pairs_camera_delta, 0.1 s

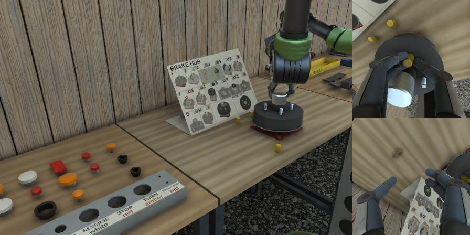R 491 -251 1456, 4 91 42, -2 42 -91, 59, tips 0 -39 145, 12 38 146, -12 37 146. L 425 -77 1305, -14 89 43, 99 11 8, 9, tips 0 12 143, 12 -15 147, -12 -14 146. Base. Camera 618, -5 -90 -43

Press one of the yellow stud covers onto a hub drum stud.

R: position x=+0 y=+0 z=+0 grip=+1 thumb thumb_x=+0 thumb_y=+0 thumb_z=+0 index index_x=+0 index_y=+0 index_z=+0 middle middle_x=+0 middle_y=+0 middle_z=+0 | L: position x=+0 y=-2 z=+0 rotation rx=+0.0 ry=-0.1 rz=+0.1 grip=+21 thumb thumb_x=+0 thumb_y=+14 thumb_z=+3 index index_x=+0 index_y=-7 index_z=+0 middle middle_x=+0 middle_y=-9 middle_z=+0 | base forward=+0 left=+0 turn_left=+0.0
